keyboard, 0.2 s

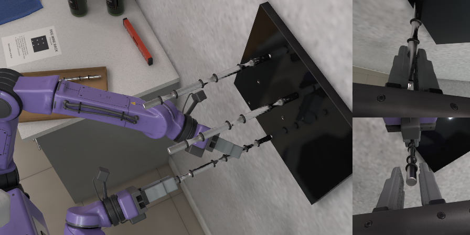R 31 923 300, 89 0 45, 21 -89 -40, 26. L 188 918 384, 89 40 -20, 26 -82 -51, 14. Camera 2269, 5 89 46, 100 -5 0

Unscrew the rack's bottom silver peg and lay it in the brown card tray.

R> i23 j11 L> x1
